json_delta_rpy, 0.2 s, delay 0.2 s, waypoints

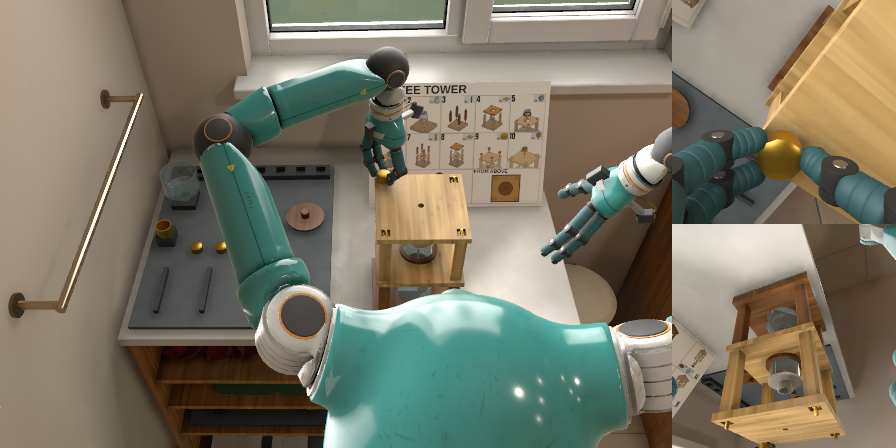R 328 -171 1133, 14 53 -84, -97 24 -1, 126, tips 0 -75 146, 12 74 147, -12 74 147. L 453 137 1108, -1 0 -100, -77 -64 0, 19, tips 0 18 145, 12 -18 146, -12 -18 146. Base. Camera -471 95 1971, 67 10 -74, 11 -99 -4

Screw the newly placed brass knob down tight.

{"right": {"position": {"x": -0.1, "y": 0.6, "z": 0.2}, "rotation": {"roll": 0.0, "pitch": -0.1, "yaw": 0.0}}, "left": {"position": {"x": -1.0, "y": 1.3, "z": -1.0}, "rotation": {"roll": -0.1, "pitch": 0.0, "yaw": -51.3}, "grip": 0.04, "thumb": {"thumb_x": 0.0, "thumb_y": -10.9, "thumb_z": -4.1}, "index": {"index_x": 0.0, "index_y": 8.8, "index_z": -2.9}, "middle": {"middle_x": 0.0, "middle_y": 8.6, "middle_z": -2.8}}, "base": {"forward": 0.0, "left": -0.5, "turn_left": 0.0}}
